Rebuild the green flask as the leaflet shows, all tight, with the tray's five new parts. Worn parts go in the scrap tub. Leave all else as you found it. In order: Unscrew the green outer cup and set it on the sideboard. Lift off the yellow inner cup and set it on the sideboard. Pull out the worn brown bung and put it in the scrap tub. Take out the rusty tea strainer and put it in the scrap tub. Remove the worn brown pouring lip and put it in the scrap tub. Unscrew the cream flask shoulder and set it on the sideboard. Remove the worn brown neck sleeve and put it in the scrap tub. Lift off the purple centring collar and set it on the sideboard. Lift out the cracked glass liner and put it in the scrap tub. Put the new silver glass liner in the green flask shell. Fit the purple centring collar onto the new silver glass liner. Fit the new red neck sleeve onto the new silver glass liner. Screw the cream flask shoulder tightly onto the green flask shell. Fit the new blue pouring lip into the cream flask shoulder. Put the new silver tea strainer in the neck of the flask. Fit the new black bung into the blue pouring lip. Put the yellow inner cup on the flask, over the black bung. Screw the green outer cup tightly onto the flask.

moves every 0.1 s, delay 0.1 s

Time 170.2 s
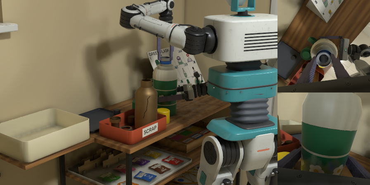C515 R522654793402517507507500600123e660622792 L529608793500600500599500511048e487549731

hold
L500500500500500500514
hold
hold
hold
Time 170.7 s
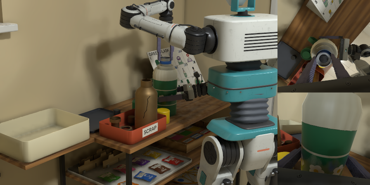C515 R522654793402517507507500600123e660622792 L529608793500600500599500511062e487549732

L501496500
L501490499e502492499
L494483497
L482479494
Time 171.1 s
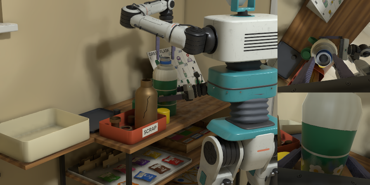C515 R522654793402517507507500600123e660622792 L529606793500600500599500511062e488548732

L467484489500501500500
L453498483
L446513481500501500500
L447526481e482516466
